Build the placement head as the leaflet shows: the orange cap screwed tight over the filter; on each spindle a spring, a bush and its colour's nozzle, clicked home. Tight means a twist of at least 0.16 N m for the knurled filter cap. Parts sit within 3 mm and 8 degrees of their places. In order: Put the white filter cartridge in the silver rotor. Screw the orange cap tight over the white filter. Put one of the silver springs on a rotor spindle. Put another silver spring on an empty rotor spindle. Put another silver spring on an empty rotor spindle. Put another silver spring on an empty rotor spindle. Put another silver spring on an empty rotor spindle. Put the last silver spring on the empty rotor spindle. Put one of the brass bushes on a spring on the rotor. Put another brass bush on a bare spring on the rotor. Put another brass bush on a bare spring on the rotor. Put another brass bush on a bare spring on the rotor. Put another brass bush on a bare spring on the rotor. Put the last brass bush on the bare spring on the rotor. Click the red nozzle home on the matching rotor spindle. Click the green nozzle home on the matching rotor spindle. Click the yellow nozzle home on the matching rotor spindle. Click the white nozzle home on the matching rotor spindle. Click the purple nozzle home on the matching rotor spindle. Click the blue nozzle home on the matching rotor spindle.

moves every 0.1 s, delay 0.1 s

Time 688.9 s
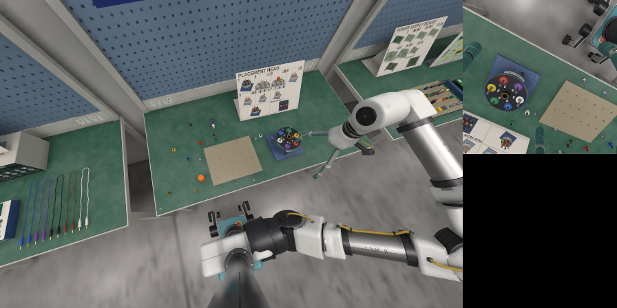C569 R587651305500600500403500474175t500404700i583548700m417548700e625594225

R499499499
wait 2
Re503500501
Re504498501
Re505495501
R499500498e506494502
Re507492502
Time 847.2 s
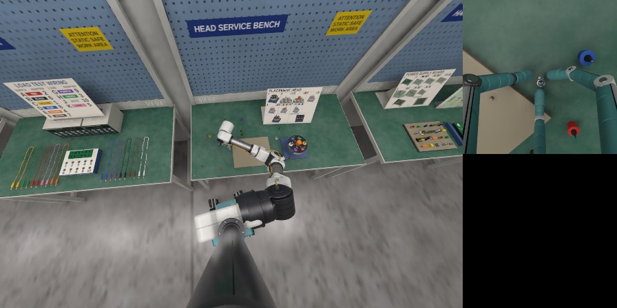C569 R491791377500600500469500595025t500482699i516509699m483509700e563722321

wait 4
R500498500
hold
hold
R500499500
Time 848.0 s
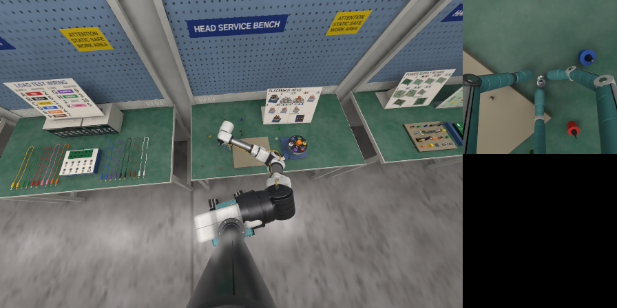C569 R491791377499600500469500595025t500482699i516509699m483509700e563722321

R499499501t500502500i498499500m503499500
Rt500504500i496498500m505497500
R499499501
Rt500504500i496498500m505497499
Rt500504501i496498501m505497500
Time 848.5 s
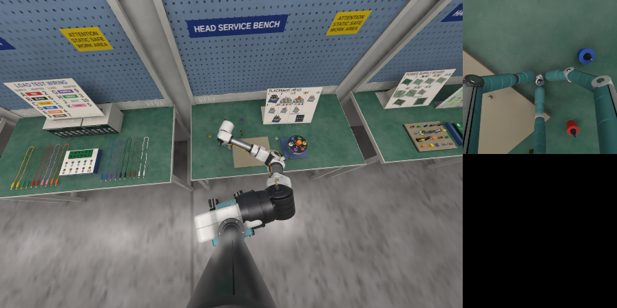C569 R491791378499600500469500595017t500485699i513507699m488507700e563722321

Rt500504500i496498500
Rt500505500i496498500m504498500
Rt500503499i496498499m503499499
Rt500506497i491495496m508495496
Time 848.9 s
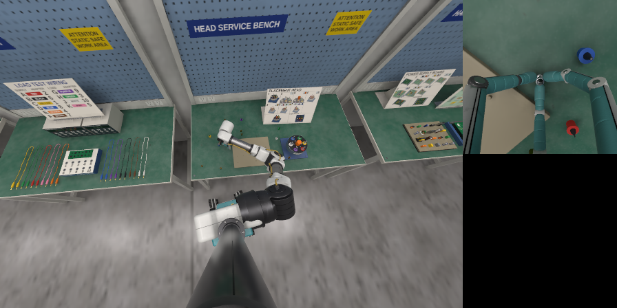C569 R491791378499600500469500595010t500489700i510506700m491505700e563722321

Rm509495496
Rt500506498
Rm508496497
hold
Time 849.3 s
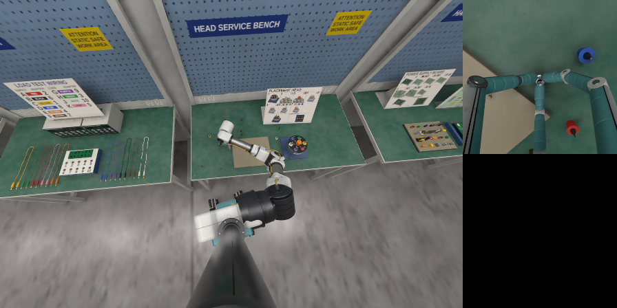C569 R491791378499600500469500595008t500489699i509506699m492505699e563722321

hold
R500489498
R504478498
R516468497500501500500
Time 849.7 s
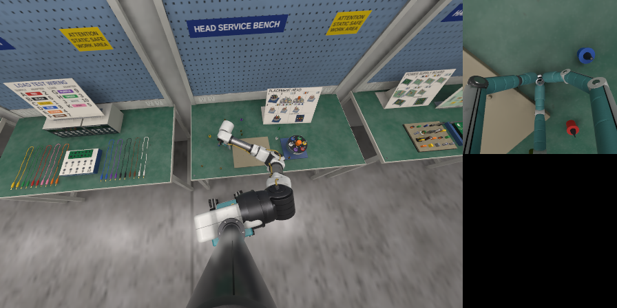C569 R491791378500600500469500595008t500489699i509506699m492505699e563722321

R532464495500502499500
R548466493500503499500
R560470491500504500500
R567475490500505500500
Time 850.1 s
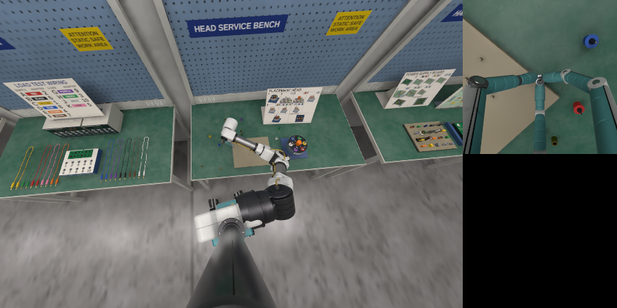C569 R499781377500600501471499596008t500489699i509506699m492505699e571719321

R570478490500505500500
R570480490500506500500e560477478
R570481490500506500500
R570481490500506500500
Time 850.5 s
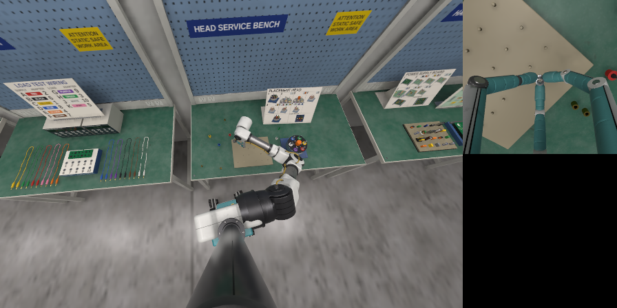C569 R523773374499600501477499597008t500489699i509506699m492505699e595712312

R570481490500506500500
R570481490500507500500
R570481490500507500500
R570481490500507500500
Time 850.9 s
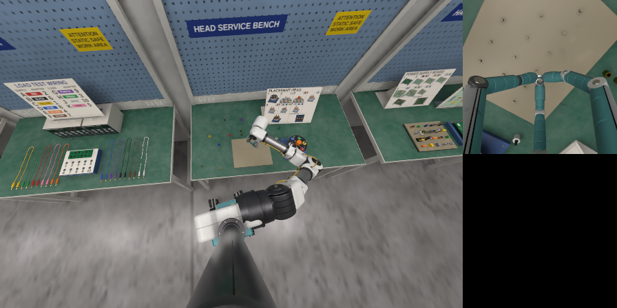C569 R543768372499600502483498599008t500489699i509506699m492505699e608704305

R570481490500507499500
R570481490500507499500m508495496
R570481490500506500500
R568481490500506500500
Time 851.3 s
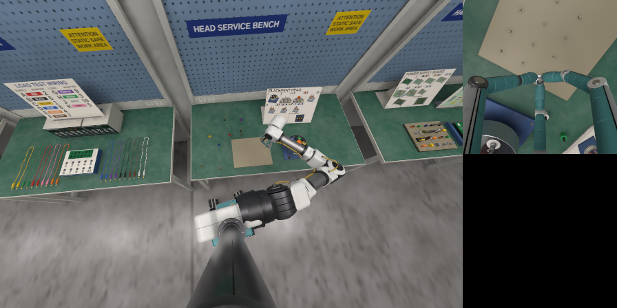C569 R569762368499600502492498600008t500489699i509505699m492505699e627681293

R565481491500505500500
R564481491500505500500e508376497
R565481492500505500500e497385497
R569482491501506500500e492410492
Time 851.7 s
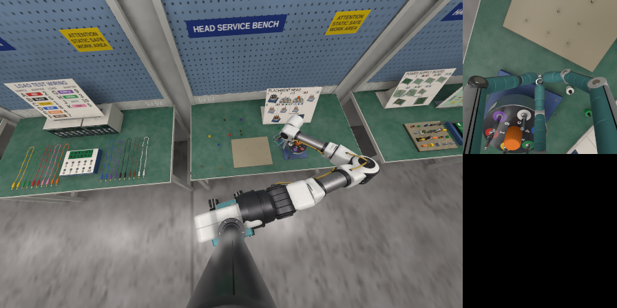C569 R587757366499600502497498600008t500489699i509505699m492504699e632653290

R571483491501506500500e492436488
R565491491e495462489
R556500492500503500500
R539511494500502500500
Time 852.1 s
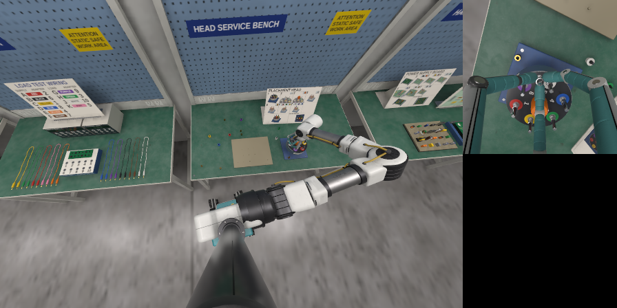C569 R609753363499600503503497600008t500489699i509505699m492504699e629627288

R523517496
R510514497
R503508498
hold
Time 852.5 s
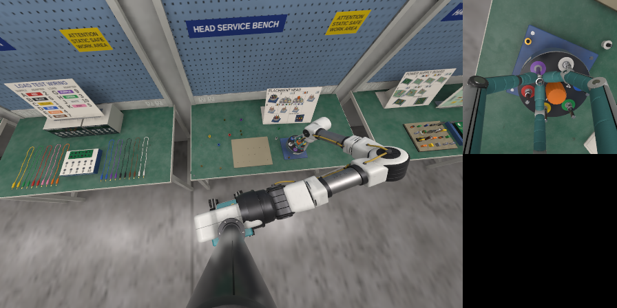C569 R620757362498600503505497600008t500489699i509505699m492504699e629627287

R499500498
hold
hold
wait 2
R498498498
